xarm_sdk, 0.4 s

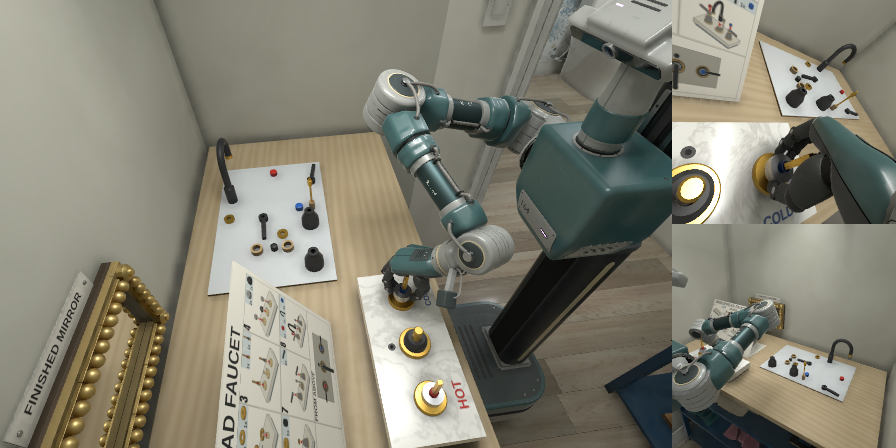R 393 88 83, 2 0 -100, 77 -63 2, 30, tips 15 24 124, 24 68 126, 6 68 125, -10 43 56, -22 42 51. Base. Camera 566 456 717, -7 -67 -74, -99 12 -2
arm.set_servo_cartesian([392.8, 87.8, 83.3, 179.1, -0.4, 50.8])
arm.set_gripper_position(261)
arm.move_thumb(15.2, 23.8, 124.1)
arm.move_index(24.2, 68.2, 125.7)
arm.move_middle(5.8, 68.3, 125.2)
arm.move_ring(-9.9, 43.3, 55.7)
arm.move_little(-21.7, 41.8, 50.6)
base.move(0.0, 0.0, 0.0)

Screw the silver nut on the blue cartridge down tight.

arm.set_servo_cartesian([393.7, 88.5, 83.0, 179.2, -0.4, 73.1])
arm.set_gripper_position(280)
arm.move_thumb(15.2, 22.6, 124.2)
arm.move_index(24.2, 69.2, 125.7)
arm.move_middle(5.8, 69.4, 125.3)
arm.move_ring(-10.0, 43.6, 55.5)
arm.move_little(-21.3, 41.8, 50.6)
base.move(0.1, 0.0, 0.0)
